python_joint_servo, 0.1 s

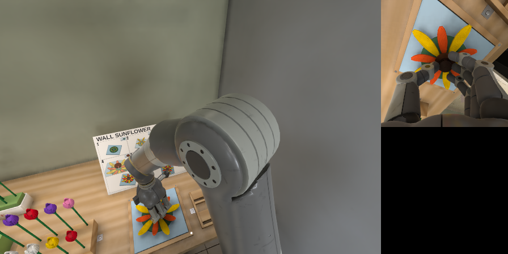R joints -37 15 1 125 -14 51 165, 377 252 66, -5 -4 -100, -75 -65 6, 28, tips 0 -24 175, 30 17 176, 0 27 178, -30 17 176. Torso joints 687. Base. Camera 26 146 751, 80 -10 -60, -13 -99 0
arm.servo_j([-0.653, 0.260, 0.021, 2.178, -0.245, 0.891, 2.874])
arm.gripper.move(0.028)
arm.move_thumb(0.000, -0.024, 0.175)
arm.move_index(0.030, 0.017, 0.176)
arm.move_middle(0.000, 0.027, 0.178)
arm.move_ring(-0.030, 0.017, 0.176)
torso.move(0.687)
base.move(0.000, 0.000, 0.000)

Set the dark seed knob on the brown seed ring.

arm.servo_j([-0.653, 0.262, 0.020, 2.182, -0.243, 0.884, 2.880])
arm.gripper.move(0.014)
arm.move_thumb(0.000, -0.025, 0.175)
arm.move_middle(0.000, 0.027, 0.179)
